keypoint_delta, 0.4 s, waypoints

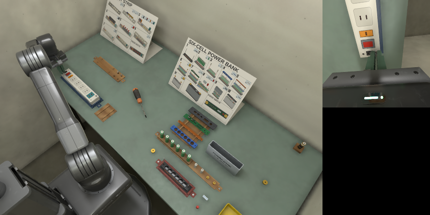R -584 1064 945, 1 100 0, -71 0 -70, 5. Base. Camera 1944, 1 84 54, 100 -1 0

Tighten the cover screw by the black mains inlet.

R501497499481501512517501488 B500500500
